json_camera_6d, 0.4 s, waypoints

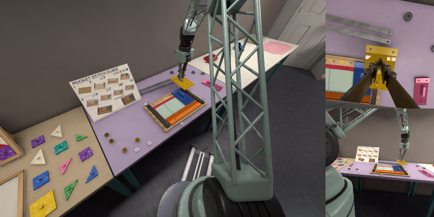R 162 -270 1039, 1 66 75, 79 -47 40, 13. Base. Head -13 48. Camera 705, 0 -67 -74
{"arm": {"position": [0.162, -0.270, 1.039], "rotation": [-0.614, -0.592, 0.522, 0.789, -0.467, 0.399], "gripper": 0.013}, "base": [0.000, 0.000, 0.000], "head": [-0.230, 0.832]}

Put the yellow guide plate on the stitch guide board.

{"arm": {"position": [0.095, -0.169, 0.954], "rotation": [-0.615, -0.582, 0.532, 0.788, -0.456, 0.413], "gripper": 0.000}, "base": [0.000, 0.000, 0.000], "head": [-0.230, 0.832]}
